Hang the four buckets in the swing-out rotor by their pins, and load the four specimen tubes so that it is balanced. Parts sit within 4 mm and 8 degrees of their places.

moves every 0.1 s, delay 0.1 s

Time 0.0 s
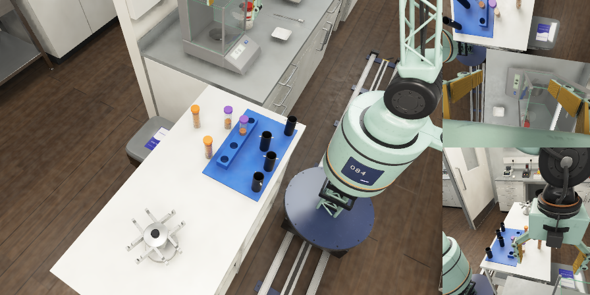C556 R512668518500600500414500551176e592520458

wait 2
R500499500
Re503504498
Re504508497
Re505510496
Re505510496
Re505512496
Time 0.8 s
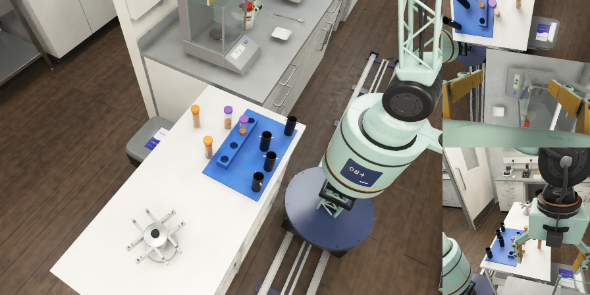C556 R512667518500600500414500551176e594524457

R500500500e506514496
Re506516495
Re506517495
Re506517495
Re505518496
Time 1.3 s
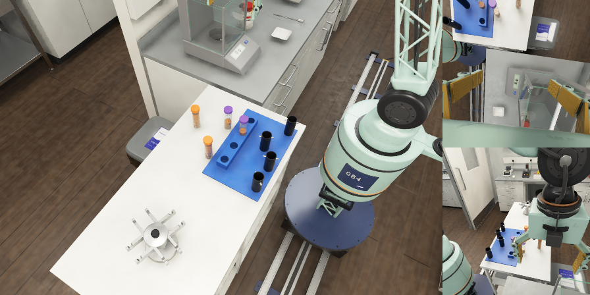C556 R512667518500600500414500551176e597530454

Re505518496
Re505518496
Re505518496
Re505518497
Re504518497
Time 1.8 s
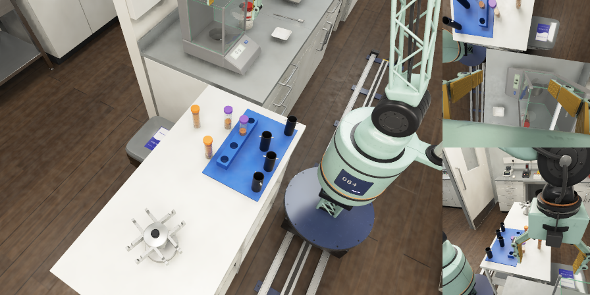C556 R512667518500600500414500551176e601542451

Re504519497
R500501500e503518498
Re502515498
Re502512499
R500501500e501509499
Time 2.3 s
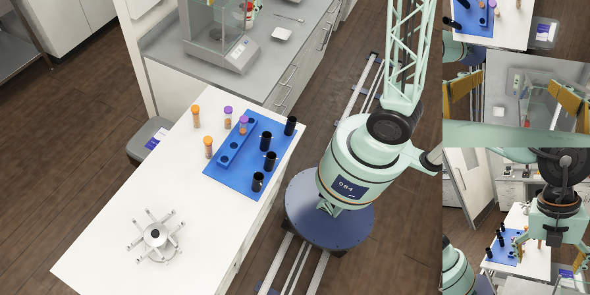C556 R512667518500600500414500551176e603550450

Re500507500
hold
hold
hold
hold
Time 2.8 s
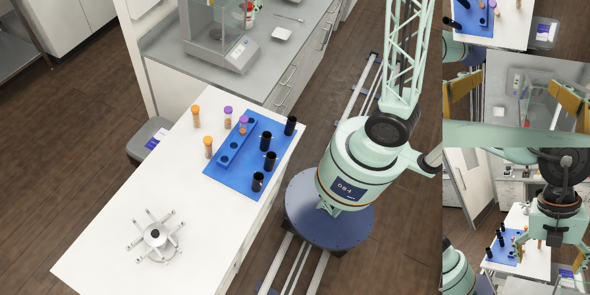C556 R512667518500600500414500551176e603552450

hold
R499500499 B499500500
R498500497 B497500500
R497500495 B494500500
R496501493 B492500500
R495501492 B490500500
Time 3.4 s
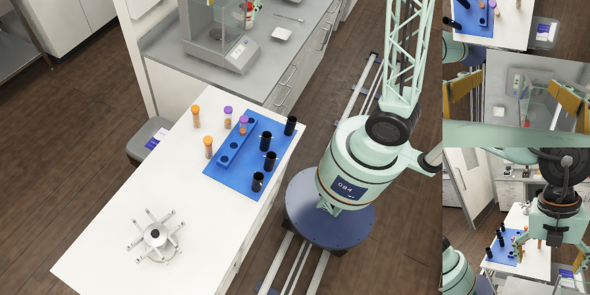C556 R512667518500600500414500551176e604552450

R494500490 B489500500
R494500489 B487500500
R493500488 B486500500
R492500488 B485500501
R492500486 B484500501
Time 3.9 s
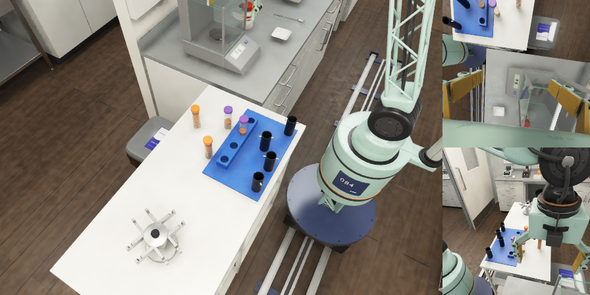C556 R512668518500600500414500551176e606551454

R492500486 B484500500
R492500487 B484500500
R491500487 B484500500
R492500487 B485500500
R493500488 B486500500
